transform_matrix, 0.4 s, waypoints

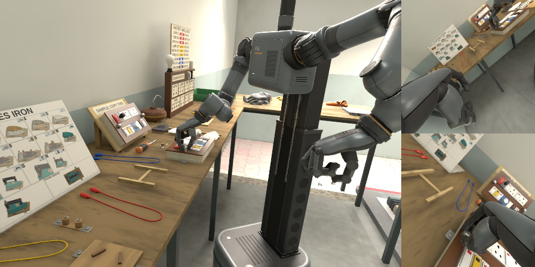R 473 -11 66, 0 0 -100, 87 -49 0, 10, tips 17 31 123, 24 57 124, 6 57 124, -13 42 57. L 349 608 200, 0 -1 -100, -77 64 0, 11, tips 17 -27 108, 26 -66 109, 6 -44 75, -13 -40 67. Base. Camera 818 999 463, -36 -88 -30, -93 36 6
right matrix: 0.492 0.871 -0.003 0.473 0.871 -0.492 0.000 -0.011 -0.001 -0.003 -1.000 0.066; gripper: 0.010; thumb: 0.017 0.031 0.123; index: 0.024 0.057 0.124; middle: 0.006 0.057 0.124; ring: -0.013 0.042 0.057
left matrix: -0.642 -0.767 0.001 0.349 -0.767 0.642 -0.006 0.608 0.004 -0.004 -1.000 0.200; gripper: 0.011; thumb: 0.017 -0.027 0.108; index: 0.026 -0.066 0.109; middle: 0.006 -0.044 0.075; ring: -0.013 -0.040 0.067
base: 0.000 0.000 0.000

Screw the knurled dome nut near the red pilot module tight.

right matrix: 0.510 0.860 -0.004 0.473 0.860 -0.510 -0.002 -0.012 -0.003 -0.002 -1.000 0.068; gripper: 0.000; thumb: 0.020 0.053 0.115; index: 0.023 0.044 0.119; middle: 0.006 0.046 0.118
left matrix: -0.642 -0.767 0.002 0.348 -0.767 0.642 -0.005 0.608 0.003 -0.005 -1.000 0.201
